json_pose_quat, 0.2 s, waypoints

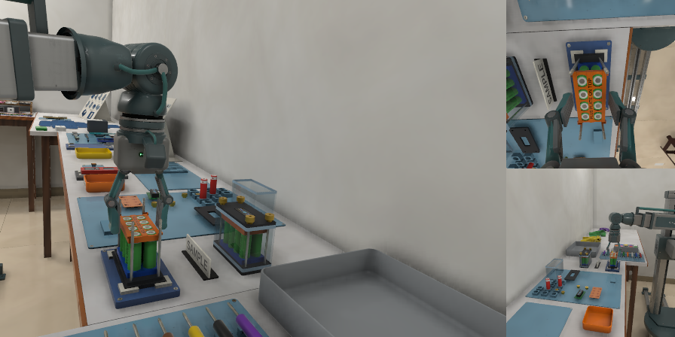R 214 -496 888, 0 1 -100, 1 100 1, 57. Base. Camera -307 -379 1086, 84 -50 -19, -50 -86 9
{"arm": {"position": [0.214, -0.496, 0.888], "rotation": [0.001, 0.003, 1.000, 0.003], "gripper": 0.057}, "base": [0.000, 0.000, 0.000]}

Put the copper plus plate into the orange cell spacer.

{"arm": {"position": [0.216, -0.496, 0.911]}}
